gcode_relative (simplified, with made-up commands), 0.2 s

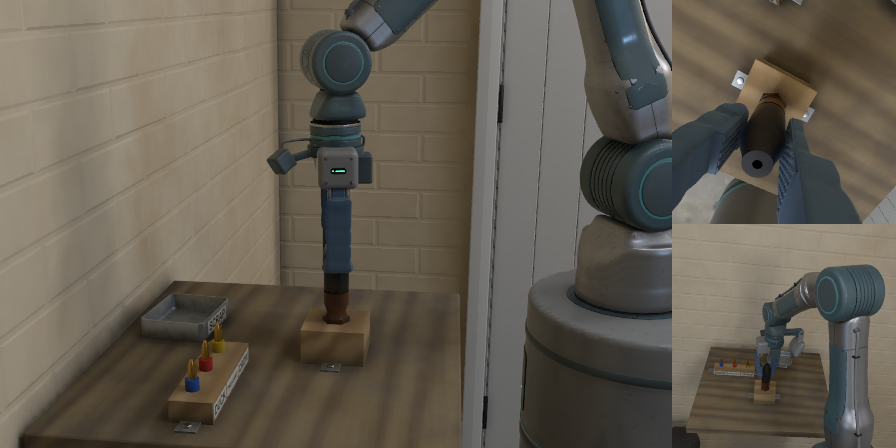R 356 294 123, -1 0 -100, 50 -87 0, 31. Camera -118 1258 449, 43 -87 -25, -90 -44 0

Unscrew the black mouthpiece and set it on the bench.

G91 G1 X-0.4 Y0.1 Z-0.4 A0.2 B0.1 C0.1 S40.7
